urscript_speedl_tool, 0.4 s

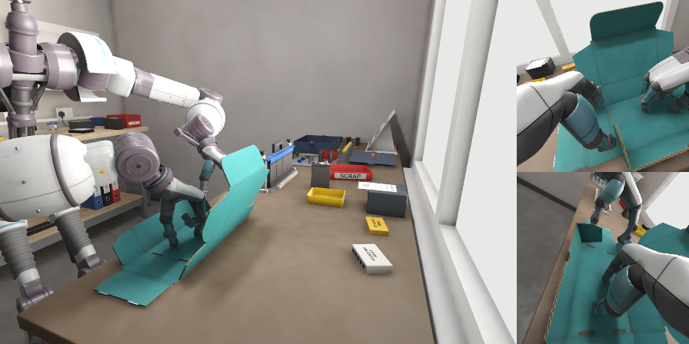R -182 340 669, 1 100 0, 67 0 75, 30, tips 21 23 154, 22 92 155, 9 54 93. L -119 299 816, -9 92 -39, -93 7 37, 79, tips 22 -9 153, 30 -108 154, 6 -108 154. Base. Camera 364, 0 26 97, 100 0 0

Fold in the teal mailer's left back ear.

speedl(in_tool([0.000, 0.000, 0.000, 0.00, 0.00, 0.00]), a=5) # right
rq_move(188) # right
set_thumb([0.001, 0.003, 0.001]) # right
set_index([0.000, 0.000, 0.000]) # right
set_middle([0.000, 0.000, 0.000]) # right
speedl(in_tool([-0.132, -0.051, -0.047, 0.00, 0.56, 0.01]), a=5) # left
rq_move(84) # left
set_thumb([0.000, 0.000, 0.000]) # left
set_index([0.000, 0.000, 0.000]) # left
set_middle([0.000, 0.000, 0.000]) # left
set_base([0.000, 0.000, 0.000])
